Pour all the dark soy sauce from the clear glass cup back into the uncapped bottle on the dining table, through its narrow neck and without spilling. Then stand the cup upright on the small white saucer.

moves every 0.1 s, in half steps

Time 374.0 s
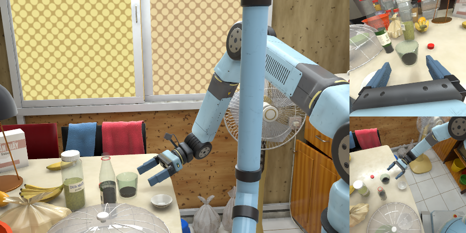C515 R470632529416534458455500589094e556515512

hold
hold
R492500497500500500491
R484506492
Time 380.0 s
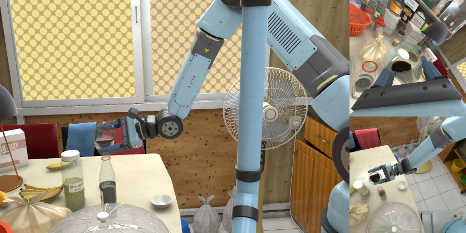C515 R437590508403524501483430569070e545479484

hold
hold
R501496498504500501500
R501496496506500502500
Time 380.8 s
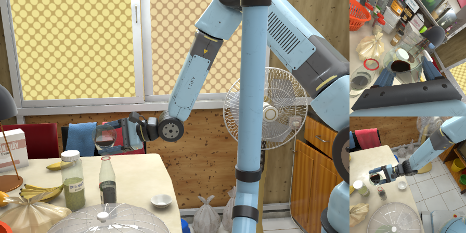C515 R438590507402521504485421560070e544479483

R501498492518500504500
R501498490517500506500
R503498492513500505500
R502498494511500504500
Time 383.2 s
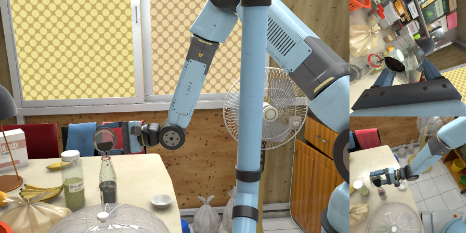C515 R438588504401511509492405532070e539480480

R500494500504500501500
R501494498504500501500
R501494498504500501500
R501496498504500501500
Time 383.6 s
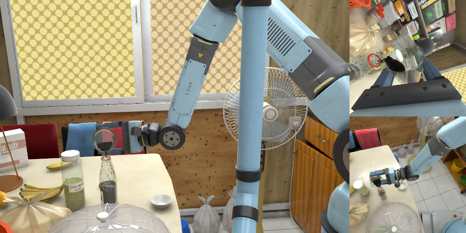C515 R438587504401510510493405529070e538480480

R501496498504500501500
R501494498504500501500
R501494498504500501500
R501494498504500499500
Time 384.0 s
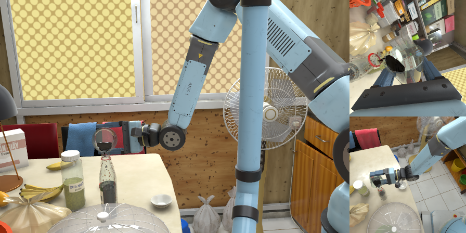C515 R439587504401509510494404527070e538480479

R501496498504500499500
R501494498506500502500
hold
R501494498504500501500
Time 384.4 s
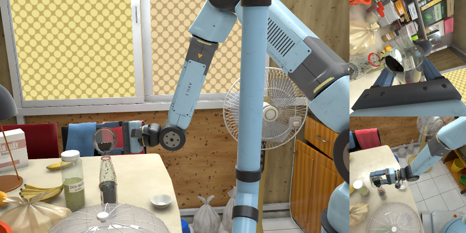C515 R439587504401508510494403524070e538480479

R501494498506500502500
R499494497506500502500
R498496499504500501500
R501494498504500501500
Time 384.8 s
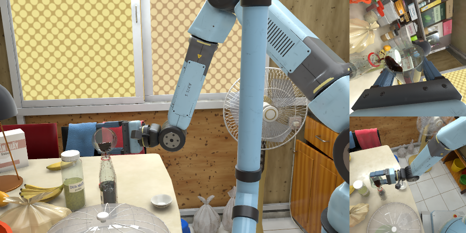C515 R439586504401507510495402520070e537480479

R501494498506500502500
R501494498506500502500
R501494498506500500500
R501494496506500500500
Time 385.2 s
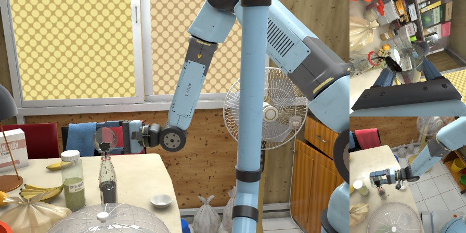C515 R439586504401506511496401516070e537480478

R499494496506500502500
R499494497506500502500
R499494497506500502500
R501494498508500503500
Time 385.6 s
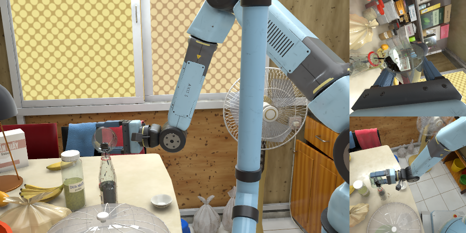C515 R439585503401504511497401512070e536480478

R501494496508500503500
R501492496508500503500
R499492496508500503500
R501494498508500503500
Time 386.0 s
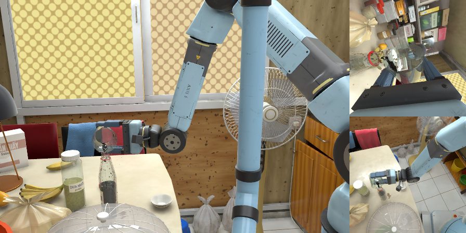C515 R439584503401502511499400506070e536480478

R501494496508500501500
R501494496506500500500
R499494497504500501500
hold
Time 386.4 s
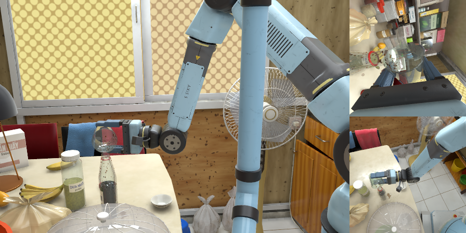C515 R439584502401501511499400502070e535480477

hold
hold
hold
R501496498504500501500
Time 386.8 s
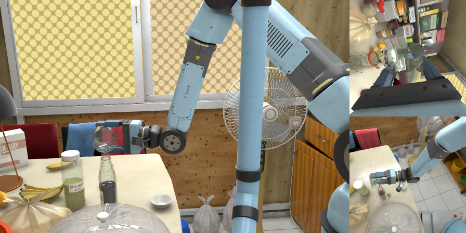C515 R439584502401501511500400502070e535480477

R501494496508500503500
R502492494510500501500
R502490494512500502500
R500490494516500503500
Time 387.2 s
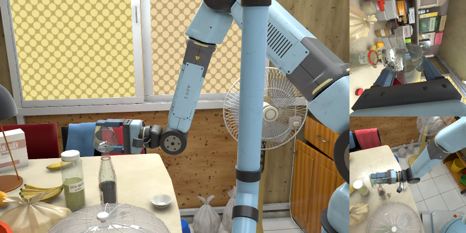C515 R439583502401498511501400494070e534480477

R500492494517500506500
R501490490519500506500
R503488491521500505500
R501488490521500505500
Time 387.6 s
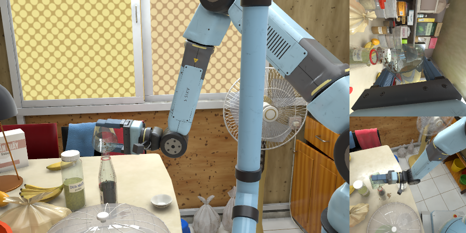C515 R440581500401493510505402479070e532481476

R501490492521500505500
R501490490520500505500
R501490490518500504500
R501492492515500505500
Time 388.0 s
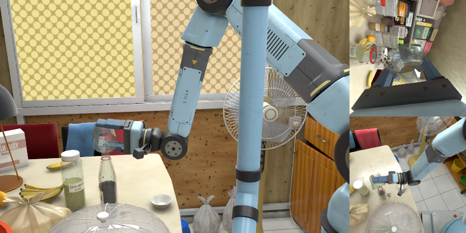C515 R440580498401489509508406467070e531482475

R502494494511500504500
R501496496508500503500
R501496498506500502500
hold
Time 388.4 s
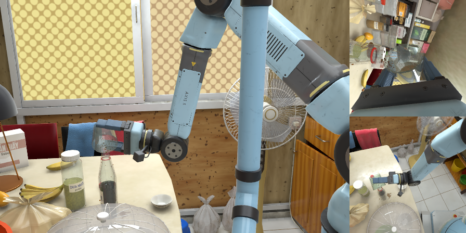C515 R440580497401486508510409461070e530483475

R501496498
hold
hold
hold
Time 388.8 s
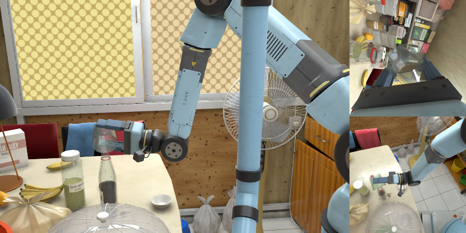C515 R440580497401486508510409461070e530483475

hold
hold
hold
R502496501496500499500e498496493
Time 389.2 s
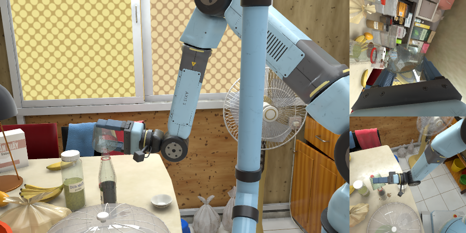C515 R440580497401486508510409461070e530483475

R504496501491500497500
R508496501480500495500
R514494503468500493500
R520494505459500490500
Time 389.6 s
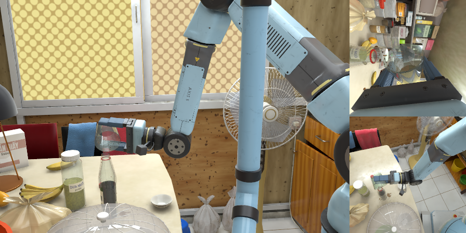C515 R442580498401491510507404475070e532480474

R525496506451500488500
R532496507448500486500
R538498507446500486500
R538500507445502488500
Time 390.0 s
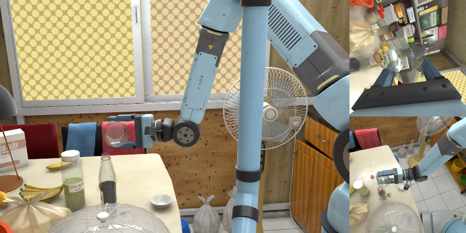C515 R450580500401506511496402518070e542473474

R542504508443504487500
R542506508443504489500
R544510509444504490500
R544514509444504490500
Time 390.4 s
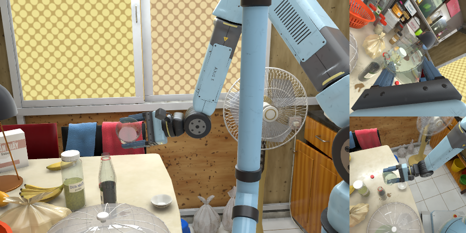C515 R459582502402519509489418557070e552468476

R546518507444506490500
R546524507444506490500
R544528507444506490500
R544536509444508491500
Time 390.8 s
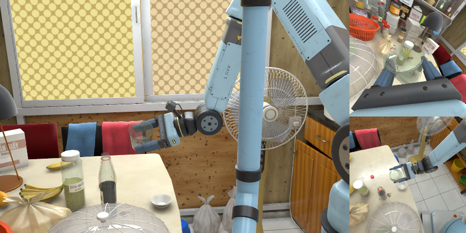C515 R467587503404529504487445583070e561468480

R544544507443508493500
R542556506443508493500
R539566505445506494500e517550556
R534584505455506495500
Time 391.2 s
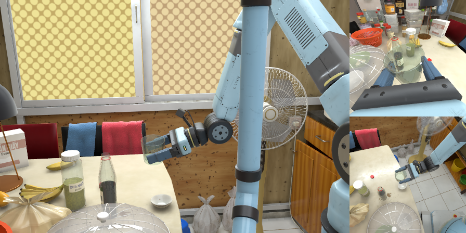C515 R477602505406534495491489599070e566475490

R530598504467504497500
R524604504482502498500
R514600503
R506586500
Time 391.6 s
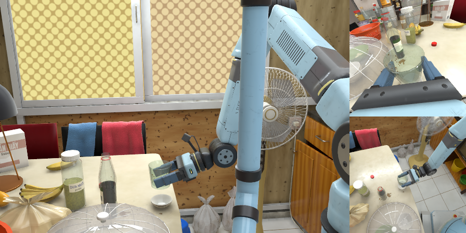C515 R481624506406534492492500600070e566494504

R504568499
R503548499
R500532500
R500518500
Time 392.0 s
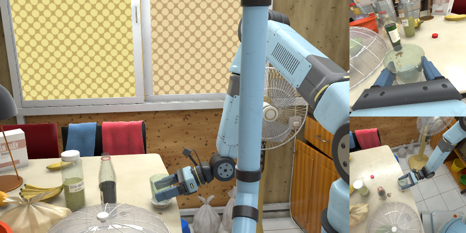C515 R482635506406534492492500600070e564506510

R501510498
R499504497
hold
hold
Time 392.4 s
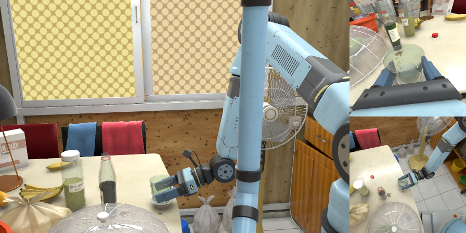C515 R482635506406534493492500600070e564507511

R501504498500500500524
hold
hold
hold
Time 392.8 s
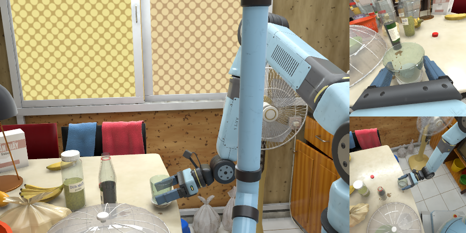C515 R482636506406534493492500600084e564508511

hold
hold
hold
hold
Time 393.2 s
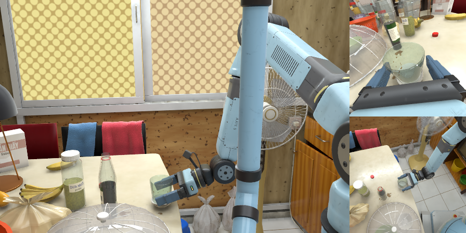C515 R482636506406534493492500600094e564508511

hold
hold
R503496499
R509494499
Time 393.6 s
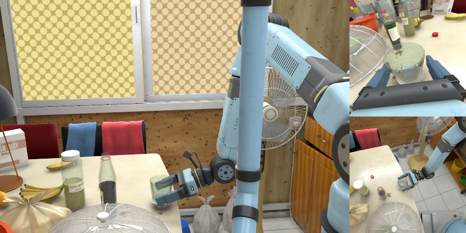C515 R482636506406534493492500600094e564508511

R521488501
R537482502
R552474503e528470493
R564464505
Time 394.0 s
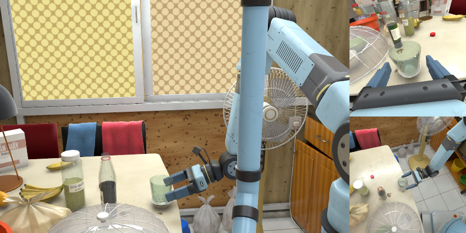C515 R491632506406534493492500600094e568504510

R568454504
R570450505
R560450504
R546454503
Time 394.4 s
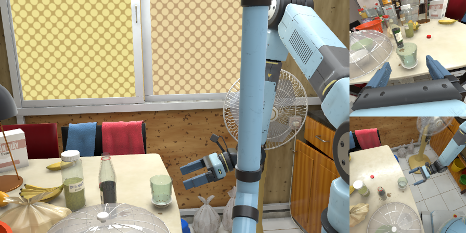C515 R505622508406534493492500600094e578493507

R531462502
R519474500
R511486499
hold
